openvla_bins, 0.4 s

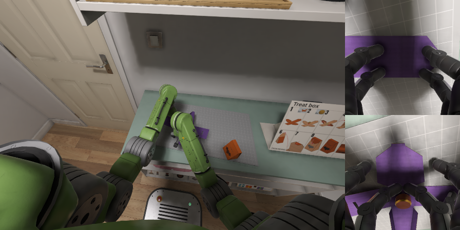R 62 132 754, 9 41 91, -91 -34 25, 82, tips 18 -49 147, 18 49 146, -18 8 147, -18 -8 147. L -21 35 839, 1 58 81, -90 -35 26, 51, tips 18 33 147, 18 -33 146, -18 -33 147, -18 33 146. Base. Camera 1519, 0 -59 -81

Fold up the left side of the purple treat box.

129 129 132 128 128 128 167 128 128 128 128 128 128 128 128 128 128 128 128 128 128 128 128 128 128 105 128 128 128 128 128 128 128 128 128 128 128 128 128 128 128
